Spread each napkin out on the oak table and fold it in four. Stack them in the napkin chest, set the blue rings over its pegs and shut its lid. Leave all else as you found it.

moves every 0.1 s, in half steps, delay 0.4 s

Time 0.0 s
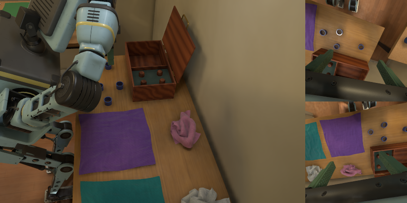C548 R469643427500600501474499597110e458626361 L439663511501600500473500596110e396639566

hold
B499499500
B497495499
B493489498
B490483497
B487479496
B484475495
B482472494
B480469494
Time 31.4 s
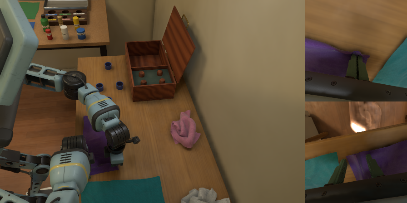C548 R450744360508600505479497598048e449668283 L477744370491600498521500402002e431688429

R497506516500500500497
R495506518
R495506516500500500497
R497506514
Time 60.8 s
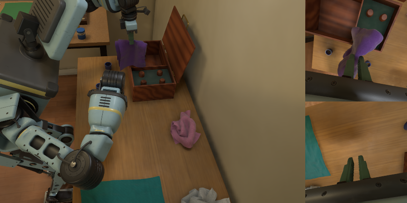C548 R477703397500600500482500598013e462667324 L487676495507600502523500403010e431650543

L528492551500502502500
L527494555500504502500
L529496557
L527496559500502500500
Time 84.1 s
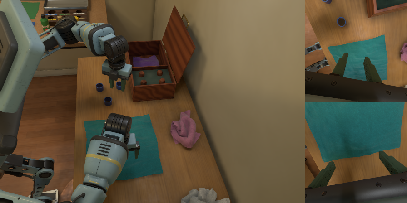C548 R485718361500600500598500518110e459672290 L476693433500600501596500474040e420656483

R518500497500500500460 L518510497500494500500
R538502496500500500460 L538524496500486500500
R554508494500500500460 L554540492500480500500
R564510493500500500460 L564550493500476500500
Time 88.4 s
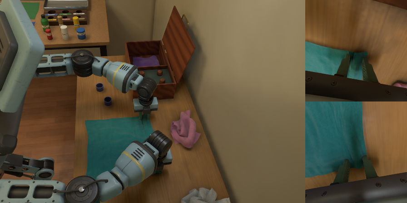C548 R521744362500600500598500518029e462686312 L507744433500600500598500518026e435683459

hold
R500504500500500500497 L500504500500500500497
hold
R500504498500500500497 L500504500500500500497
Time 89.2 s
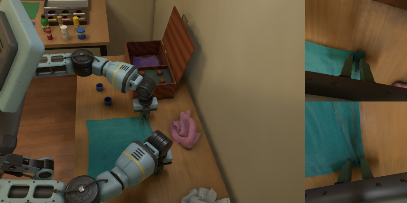C548 R520744362500600500598500518018e462686312 L507744433501600500598499518015e435683460

hold
R500504498500500500497 L500504502500500500497
hold
R500504500498500502497 L500504500500500502497
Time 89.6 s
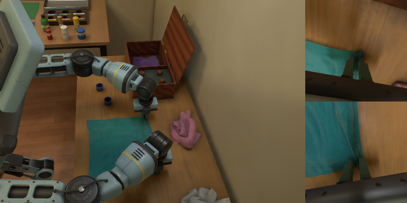C548 R521744362500600500598500518012e462686312 L507744433500600500598500518009e435683459

hold
R500504500500500500497
L500504500500500500507
hold
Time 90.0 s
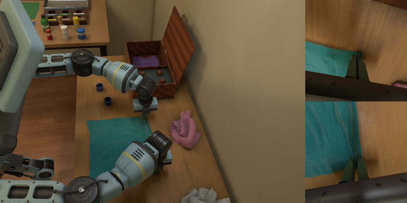C548 R521744362500600500598500518003e462686312 L507744433500600500598500518002e435683459

R500504498500500500507
hold
hold
hold
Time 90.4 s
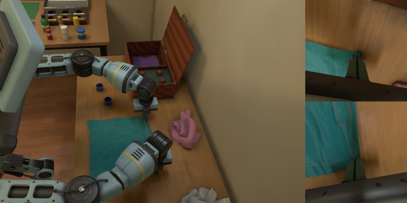C548 R521744362500600500598500518002e462686312 L507744433500600500598500518002e435683459

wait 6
R496494498 L496494500
R492482498 L490482500500502498500
R486468497500500496500 L484468499502500496500
R480462497500500494500 L480464497502500496500
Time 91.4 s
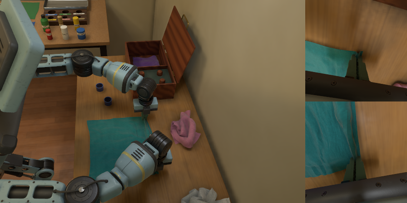C548 R521744362501600501598499518002e462686312 L507744433500600500598500518002e435683459

R474462495500500494500 L474462495500500496500
R472464493502500496500 L472462495500500494500
R470464493502500496500 L470462497500500494500
R468464495500500494500 L468464497500500494500
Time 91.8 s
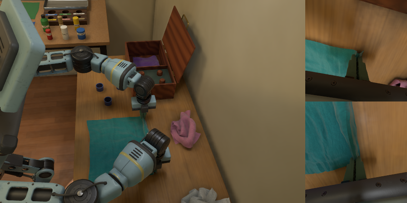C548 R517738361504600500598496518002e462683307 L503738433503600501598497518002e433679465

R468464495500500494500 L466466494502500494500e481470531
R468466495502500494500 L466468494502500494500
R466468492502500492500 L464470494500500494500
R464472492500500492500 L464472494500500494500
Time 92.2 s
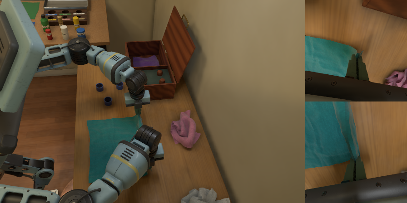C548 R511730360508600501598492518002e461679298 L497730432508600501598492518002e429674474

R462474494500500494500e491478472 L462470494502500492500
R460476492502500494500 L460474494502500492500
R458478492502500492500 L458480494502500492500
R458482492502500492500 L456484494502500492500
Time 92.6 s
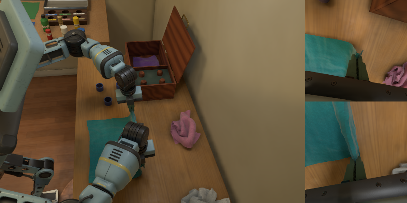C548 R503723359514599502597486518002e459675291 L490723430513599502598487517002e425669480

R456494492500500492500 L456494494500500492500
R456504492500500492500 L456502492500500492500e481492521
R456512492502500492500 L456510492502500492500e483496519
R458516492502500492500 L458516494502500492500e487500513
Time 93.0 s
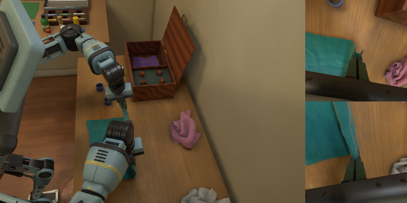C548 R494718358520598504596480518002e457672284 L480719429520598504596480517002e420666486

R458520492500500492500 L456522494502500494500
R460520492500500492500 L458520494502500492500
R460526492502500492500 L460526494500500492500
R462528492502500492500 L462530494500500492500
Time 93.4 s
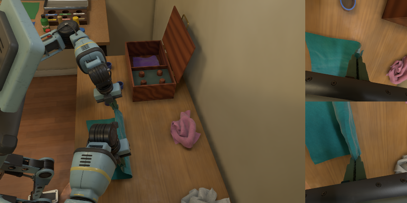C548 R484721356526596505595473517002e455673278 L471721427527596505595473517002e417666490

R466530492500500494500 L466532494502500494500
R468532493500500494500 L468532495502500494500
R470534495500500494500 L468534495502500494500
R470536495502500494500 L470536497502500494500
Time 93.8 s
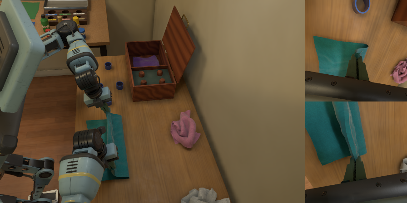C548 R475726355533594507593467517002e453675275 L462726426533594505593467517002e414668493

R474536495502500494500e496514494 L474534497
R478532495500500496500 L478532497500500496500
R484528497500500496500 L484528497500500496500
R490522498 L488522499
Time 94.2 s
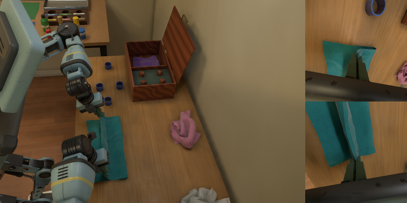C548 R469734353537593507591462517002e453680273 L455734424538592507591462516002e414672494

R494510498 L494510500
hold
hold
hold
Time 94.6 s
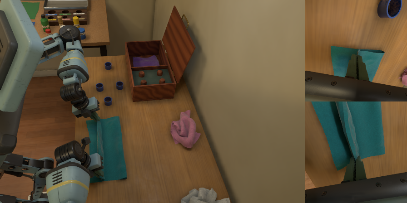C548 R465740353540591508590459517002e453683273 L451740424540592507590460516002e415676494

hold
R502500500500502500533 L500500500500500498533
hold
hold
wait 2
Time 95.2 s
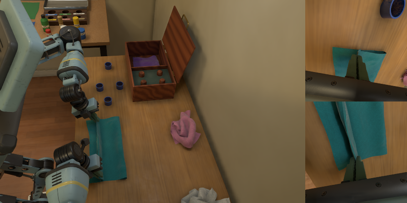C548 R465740353540591508590459516014e453683273 L451740424540591507590459516015e415676494

hold
hold
hold
R494498500 L494498500
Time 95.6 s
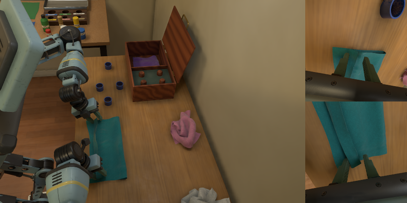C548 R465740353540591507590459516035e453683273 L451740424540591507590459516035e415676494

R486496497 L486496499
R476492495 L476492497500500502500
R470490493498500504500 L470490493500500506500e502488498
R466482492497500512500 L468484493499500512500e502482496
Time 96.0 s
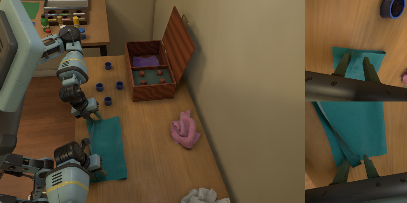C548 R464740353540591507590459516035e453683273 L450740424540591507590459516035e415676494

R466474494497500518500 L466474494497500518500e496478502
R474466495495500522500 L472464495497500522500
R482462495493500524500 L480460497495500524500
R488462497495500526500 L488462497495500526500
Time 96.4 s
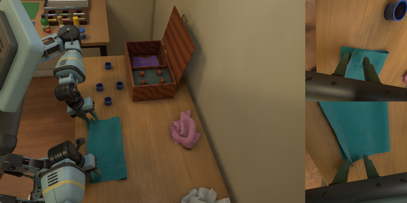C548 R457736351534594507592465516035e453682273 L443737422534594506592465516035e415674494

R492470500497500524500e500480504 L494472498495500524500
R496482500497500516500e500482500 L496482498497500516500
Re500490500
hold
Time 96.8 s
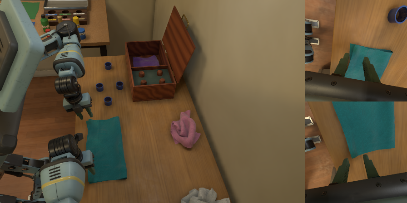C548 R453728351517599503597483517035e453677273 L439728422517599503597483517035e413669495

hold
R500500500
hold
B501500500
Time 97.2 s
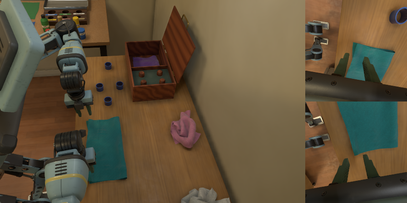C548 R453727351512599502598488517035e452674273 L439727422512599502598488517035e413668495

B509500500
B522500500
R506502500500500502500 B531500499
B528500499
B515500500
L492496498500500500500
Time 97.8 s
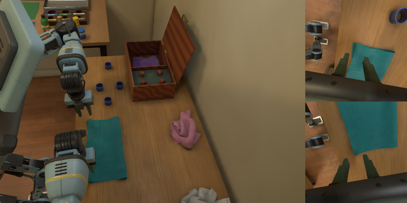C548 R454727351513599503598487518035e457674274 L441727422512599502598487517035e417668495

hold
hold
hold
hold
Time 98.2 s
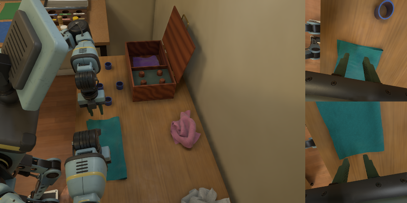C548 R465727353511599502598488517035e464674275 L451727424512599502598488517035e425668497

hold
R496500500500492500508 L506494492500508500505
R496500500498484502500 L517490485500516502500
R496500500498478504500 L523486477500522504500
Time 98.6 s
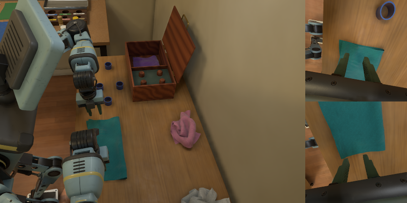C548 R464727353511599502598488517035e464674275 L451727424512599502598488517035e425668497

R494500500498474504500 L525484473502528504500
R492500500498472504500 L529486469502530504500
R492500500498470504500 L530488465500530504500
R492500498498468504500 L530490463500532504500
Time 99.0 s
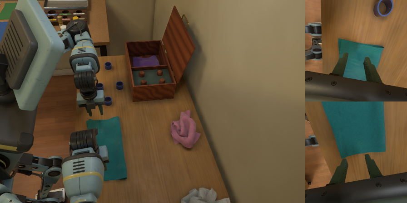C548 R464727353510599503595490528043e464675275 L454725421510599501599490507040e427667494

R492498498498468504500 L528490463500532504500
R492498500498468504500 L528492463502532504500e526496461
R494500500498470504500 L528496463502532504500e526496457
R494500498496470504500e502496502 L526498461500532504500e526498461
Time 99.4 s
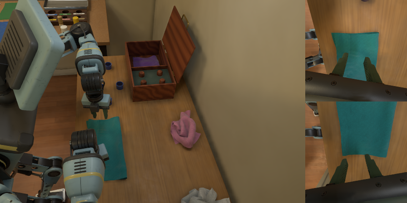C548 R462727352506600503587493549043e464675275 L460722413507600500598493483040e433667486

R494500498496468504500 L524498459500532504500
R494500498498468504500 L524498457500530504500
R494502498498470504500 L522500455500530504500
R496500498498470500500 L522500455500532502500
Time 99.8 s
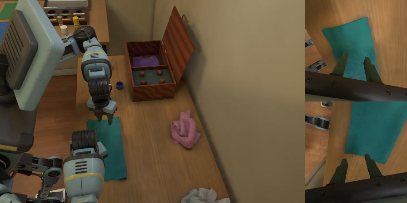C548 R460727352503600502572497569043e464675275 L466721405503600500591497459040e439666477

R496502500500468498500 L522502455498532502500
R496504500502468498500 L522506453498532502500
R498506498502468496500 L520512451498532502500
R498508498500468496500e498498496 L520514449498532502500e514506449
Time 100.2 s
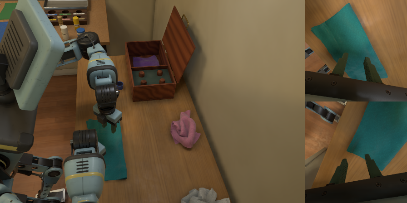C548 R459727352501600500556500583043e464676275 L470721396500600500580500441040e444667467

R496510498500468496500 L522516447498532504500
R498512498500468496500 L522520447498532504500
R498514498500468496500 L520524447496532502500
R498514500502468496500 L519524445496532502500
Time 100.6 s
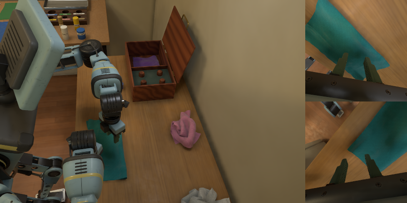C548 R458728351503600501531498595043e464676275 L476723384497600499561501420040e448670455

R498514500502470496500 L519526443498530502500
R498514498500472496500 L516526447498528502500
R498512496500474498500 L514526453498526502500
R498510498500480498500 L512520462498522500500e498508450
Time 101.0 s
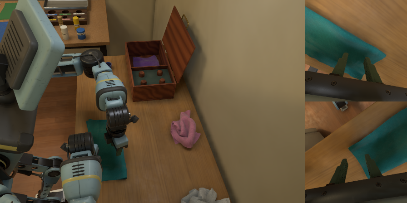C548 R458731351506600503506496600043e463678273 L480728372494600498539501408040e450674442

R498508500500484498500 L509516470498516500500e496504466
R500504500 L505508484
hold
hold
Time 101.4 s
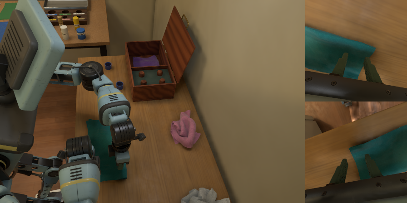C548 R457734351507600505487496599043e463680272 L484733361492600499520500402040e450678429

hold
R500514500 L500514500
R500528502 L502528500
R500532502e500514498 L502532500
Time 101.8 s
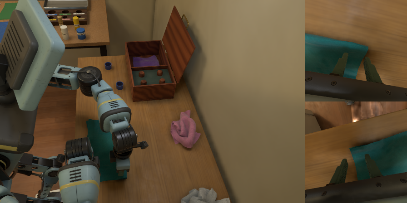C548 R458734351508600505483496599043e462680272 L484734359491600498517500401040e449678426

R500532500e500510500 L500530500
R500532500 L500532500
R500530500 L500532500
R502516500 L500518500
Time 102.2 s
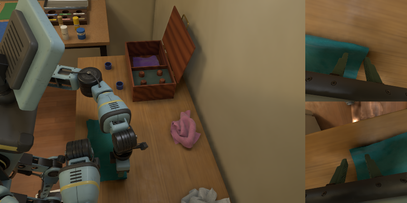C548 R457738351508600505483496599043e462683272 L484738359491600498517500401040e449681426

R500506500
hold
hold
R498504506502500500494 L498504504500500500494
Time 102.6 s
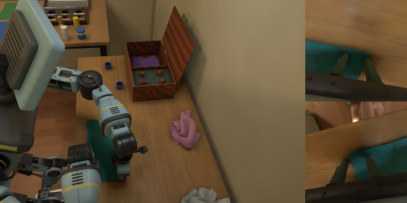C548 R458745351508600505483497599043e462685272 L485744359492600498517500401040e449684426

R497504512 L498504510
R497504516500500500494 L497504514
R497504518 L499504514500500502494
R497504516500500500494 L499504514
R497504512 L497504512500500500494
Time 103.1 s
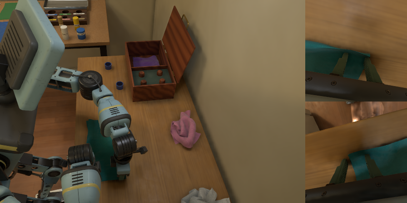C548 R458745351508600505483496599038e463686273 L484744360492600498517500401035e449684427

R498504506500500502494
L500504504500500502494
R500504500500500500494
L500504500502500500494
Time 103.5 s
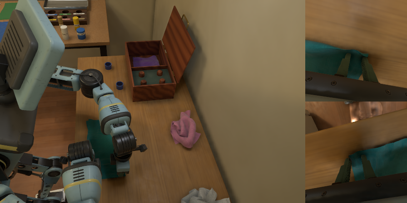C548 R457745355508600505484496599026e465686277 L484744363492600498517499401023e450684430

R500504498498500500495
L500504500500500500496
R500504498500498500497
L500504502500500502497
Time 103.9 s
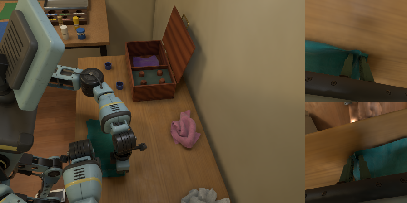C548 R457745356508600506484496599014e465686277 L484744363492600498517500401012e450684430

R500506500500500500497
hold
hold
R498494504 L500494504
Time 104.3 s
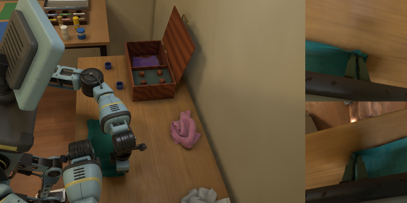C548 R457744355508600506483496598006e465686277 L484744363492600498516499401002e450684430

R498482508498500500500 L500484508500500500504
R497472514 L499472514e501478518
R497464520498500500500 L497466518498500500500
R495462524 L495466522496500500500
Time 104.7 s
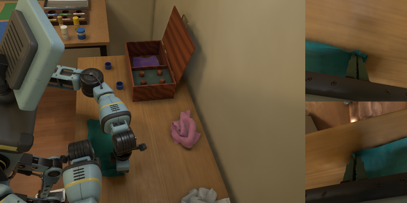C548 R457744356508600506483496598004e465686277 L483744363491600498516500401002e450684431

R495462526496500500500 L495466526
R495462528 L497464528498500500500
R493464530498500500500 L495466528496500500500
R493466532498500500500e512472541 L495468528496500500500
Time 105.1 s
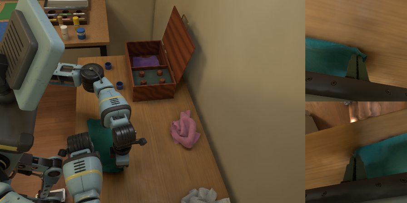C548 R456737360508600504483497599004e468682282 L483737367492600496516498401002e450680436

R495466532496500500500e510468547 L495470530496500500500
R494466534 L495470530
R492468534498502500500 L495470530496500498500
R492472534496502498500 L495472532
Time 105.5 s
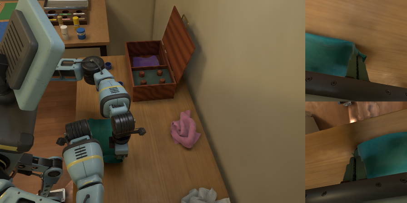C548 R455729366508600502483499599004e471677291 L482730373492599494516495401002e450677444

R492472538 L494474534496500500500
R492474540498500500500 L494476534496500500500e490486540
R492476540496500500500 L494476536496500500500e488484541
R490478540496500500500 L494480538496500500500
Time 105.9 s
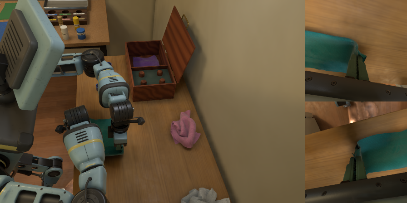C548 R453721374509600499484502599004e472671302 L480723380493599491516492402002e449674453

R490482544496500498500 L494484540496500500500
R490494544 L492494540496500500500
R492502544496500500500 L494502540494500498500
R492510544 L494510542494500498500
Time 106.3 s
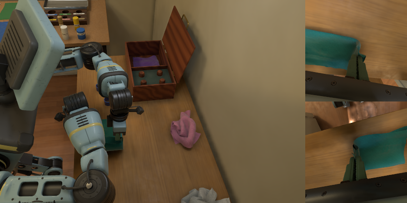C548 R452716383509600497484504599004e473667313 L479718388494599488516489402002e446671462

R490514544496500500500 L494514542496502500500
R490518544 L494516540496502500500
R490520542498500498500 L494518538496500498500e480510539
R490522540498500498500e490502546 L494520538496498498500e478510539
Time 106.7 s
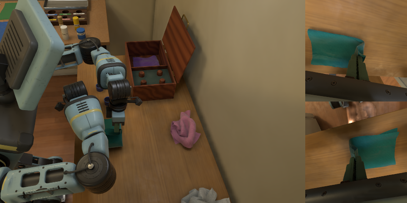C548 R450716393510599494484507598004e472666325 L477718397494599484516485402002e443673472

R490526540496500500500e488504545 L494522536496500498500e478514537
R490528538 L494526534496500500500e476518537
R490532536498500500500 L495530532496500500500e481520529
R490534534498500500500 L497530530496500498500e479518529
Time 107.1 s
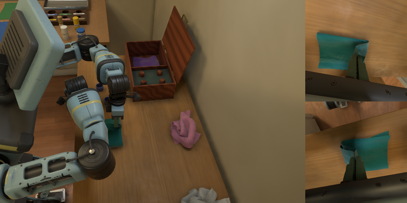C548 R448720402511599491485510598004e470667335 L476722405495598481515482403002e438676481

R491536532498500500500 L497532528496500498500
R493536530498500500500 L497532526
R493538528498500500500 L499536526498500500500
R493536524 L499534522496500498500
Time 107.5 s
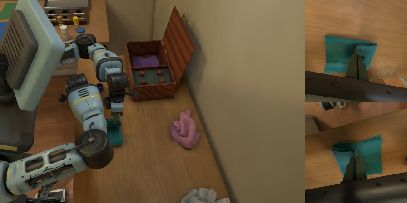C548 R447727410511599489485513598004e468670345 L474728413495597478515479403002e434680488

R493534520498500500500 L499530518
R495530516 L499526514
R495522512 L502520510
R496512504 L502512504498500500500
